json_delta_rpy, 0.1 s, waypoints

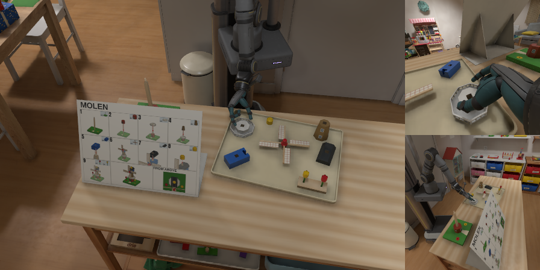R 510 -138 52, 72 21 -67, 28 -96 0, 37, tips 13 5 105, 13 74 106, 5 37 62. Base. Camera 1433 -417 1055, -66 9 -75, 18 98 -5

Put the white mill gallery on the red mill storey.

{"arm": {"position": {"x": 0.0, "y": 0.0, "z": -22.0}, "grip": 0.46, "thumb": {"thumb_x": 0.0, "thumb_y": -0.1, "thumb_z": 0.0}, "index": {"index_x": 0.0, "index_y": -0.4, "index_z": 0.0}, "middle": {"middle_x": 0.0, "middle_y": 0.0, "middle_z": 0.1}}}
